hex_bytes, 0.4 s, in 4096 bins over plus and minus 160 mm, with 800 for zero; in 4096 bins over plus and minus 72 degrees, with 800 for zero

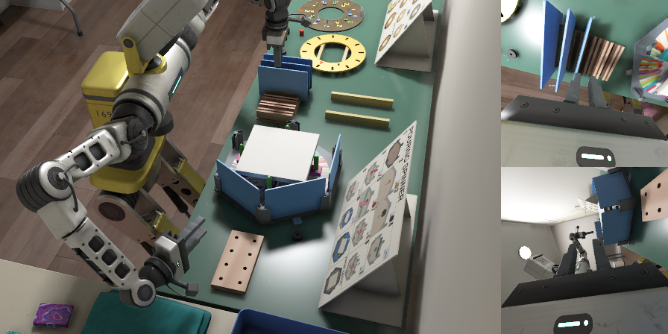R -166 1036 860, 57 0 82, 0 100 0, 30. L 35 1061 1543, 0 100 -1, -21 -1 -98, 16. Base. Camera 1227, -3 70 71, 100 5 0

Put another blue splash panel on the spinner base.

800800800800800800BA07947548928017FB853D97800800800
